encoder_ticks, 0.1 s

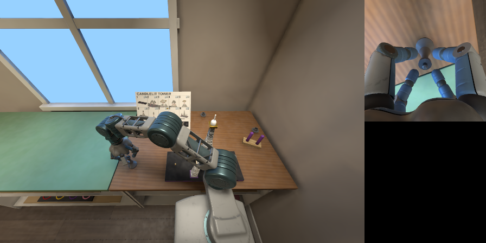R joints -4 -68 47 66 -1 67 -37, 376 484 103, 0 0 -100, -34 94 0, 45, tips 0 -32 158, 32 0 157, 0 32 157, -32 0 157. Torso joints 580. Base. Head 0 45. Camera 21 164 754, 71 0 -71, 0 -100 0
1997,1279,2585,2797,2040,2811,1624,45,0,-32,158,32,0,157,0,32,157,-32,0,157,580,0,0,2048,2049,2562

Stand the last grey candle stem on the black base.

2004,1272,2601,2809,2041,2781,1624,45,0,-32,158,32,0,157,0,32,157,-32,0,157,580,0,0,2048,2049,2562
